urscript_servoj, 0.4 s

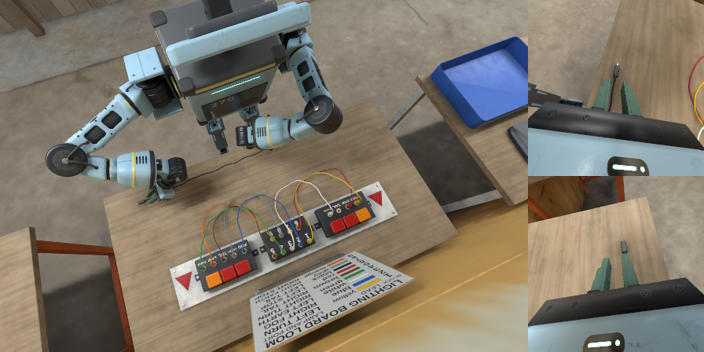R joints 119 68 -138 139 48 -111 -15, 283 -459 912, 3 -77 -64, -100 -4 0, 20. L joints 117 -5 -124 119 106 -98 31, 246 134 913, -3 76 -65, 100 4 1, 20. Torso joints 459. Base. Camera 689 -137 1885, -30 13 -95, 40 91 0
servoj([2.0842, 1.1887, -2.4022, 2.4270, 0.8397, -1.9423, -0.2636]) # right
rq_move(209) # right
servoj([2.0450, -0.0824, -2.1611, 2.0811, 1.8573, -1.7190, 0.5441]) # left
rq_move(209) # left
set_torso([0.459])
set_base([0.000, 0.000, 0.0000])

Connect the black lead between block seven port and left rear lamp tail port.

servoj([2.0639, 1.2083, -2.3938, 2.4283, 0.8186, -1.9454, -0.2721]) # right
servoj([2.0403, -0.0776, -2.1710, 2.0879, 1.8490, -1.7151, 0.5449]) # left
